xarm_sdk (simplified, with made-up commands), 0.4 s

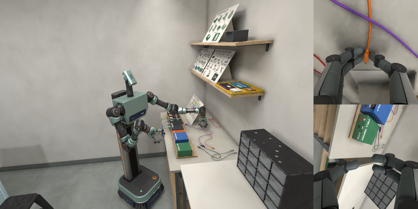R 498 -95 1053, 46 59 -67, 16 69 71, 24, tips 0 -21 130, 12 20 131, -12 20 131. L 540 623 839, -5 25 -97, -85 -52 -9, 12, tips 0 15 145, 12 -14 147, -12 -14 147. Base. Camera 1242 -998 1800, -61 71 -35, 77 63 -8
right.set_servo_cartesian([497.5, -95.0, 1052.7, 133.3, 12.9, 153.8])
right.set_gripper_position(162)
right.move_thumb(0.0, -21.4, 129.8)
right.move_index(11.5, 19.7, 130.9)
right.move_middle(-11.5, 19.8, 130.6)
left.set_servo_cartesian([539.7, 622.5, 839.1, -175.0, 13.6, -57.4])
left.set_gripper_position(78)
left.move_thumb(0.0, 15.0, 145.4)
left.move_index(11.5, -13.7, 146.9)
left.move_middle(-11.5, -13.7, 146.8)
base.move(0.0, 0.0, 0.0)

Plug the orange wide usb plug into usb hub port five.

right.set_servo_cartesian([497.8, -94.7, 1052.6, 133.3, 12.8, 153.8])
right.set_gripper_position(163)
right.move_thumb(0.0, -21.5, 129.7)
right.move_index(11.5, 19.8, 130.8)
right.move_middle(-11.5, 19.2, 130.6)
left.set_servo_cartesian([539.2, 621.7, 836.5, -175.1, 13.6, -57.5])
left.set_gripper_position(0)
left.move_thumb(0.0, 11.9, 145.5)
left.move_index(11.5, -5.9, 147.1)
left.move_middle(-11.5, -8.4, 146.9)
base.move(0.0, -0.2, 0.0)
